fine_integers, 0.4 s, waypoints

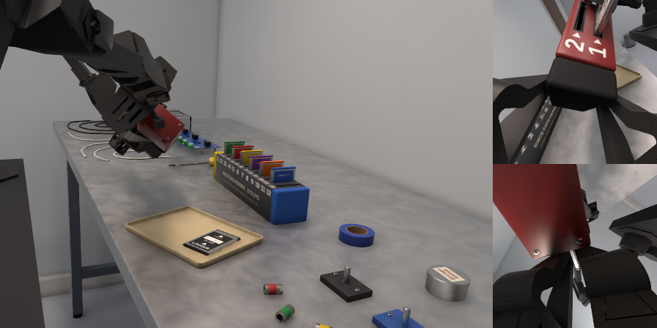R 367 147 199, 11 93 -34, -70 -17 -69, 4. L 429 194 137, 26 -97 -4, -70 -15 -70, 48. Camera 158 -710 326, 45 85 -25, 89 -45 6
36698,14666,19932,-17671,8123,4166,401,42933,19369,13653,10266,-17575,18799,4841

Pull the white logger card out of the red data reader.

36543,14716,20106,-17671,8123,4166,0,42837,19315,13814,10183,-17537,18830,3791
